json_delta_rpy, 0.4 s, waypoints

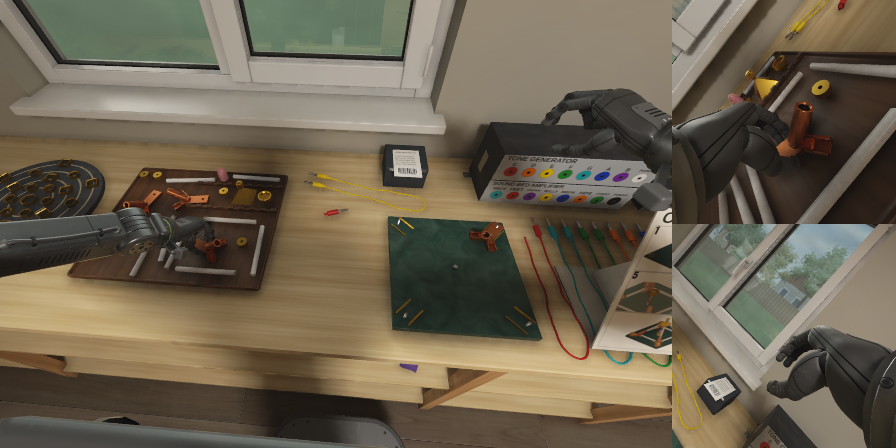R 510 -288 372, 58 27 -77, 70 32 64, 28, tips 13 19 105, 20 59 105, 5 60 105, -8 34 55, -18 33 50. L 507 362 18, 0 0 -100, -97 26 0, 23, tips 12 -21 104, 20 -56 105, 5 -56 105, -8 -34 54, -18 -33 48. Base. Head 4 52. Camera 126 5 626, 61 4 -79, 7 -100 0

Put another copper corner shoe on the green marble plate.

{"right": {"position": {"x": 1.3, "y": 0.5, "z": -0.3}, "thumb": {"thumb_x": 0.1, "thumb_y": 0.0, "thumb_z": 0.0}, "index": {"index_x": 0.0, "index_y": -0.5, "index_z": 0.0}, "ring": {"ring_x": 0.0, "ring_y": 0.0, "ring_z": -0.6}, "little": {"little_x": 0.1, "little_y": 0.1, "little_z": 0.0}}, "left": {"position": {"x": 1.5, "y": 0.7, "z": 18.4}, "rotation": {"roll": -0.1, "pitch": -0.2, "yaw": 0.0}, "grip": 0.10, "thumb": {"thumb_x": 2.8, "thumb_y": -29.5, "thumb_z": -11.6}, "index": {"index_x": -2.0, "index_y": 14.4, "index_z": -4.0}, "middle": {"middle_x": -0.7, "middle_y": 12.6, "middle_z": -4.7}, "ring": {"ring_x": 0.0, "ring_y": 0.0, "ring_z": -2.7}, "little": {"little_x": 0.2, "little_y": 0.0, "little_z": -2.9}}, "base": {"forward": 0.1, "left": 0.2, "turn_left": 0.0}, "head": {"pan": -0.1, "tilt": 0.0}}
